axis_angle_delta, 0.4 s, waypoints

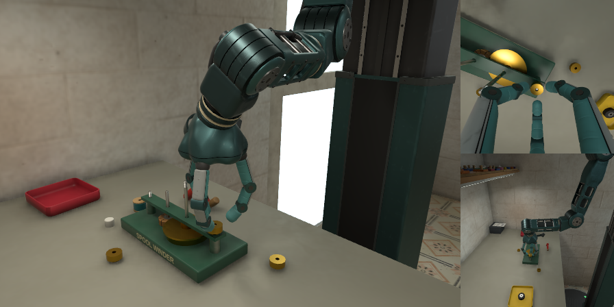R 393 71 90, 0 0 -100, -13 99 0, 34, tips 0 -25 152, 22 13 153, -22 13 153. Base. Camera 628 484 340, -51 -80 -31, -84 54 0

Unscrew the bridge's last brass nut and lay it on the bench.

position: 0.0 0.0 -1.7; rotation: -0.05 -0.96 0.29 0.1; gripper: 1.9; thumb: 0.0 0.9 0.0; index: -0.6 -0.3 -0.1; middle: 0.5 -0.3 -0.1
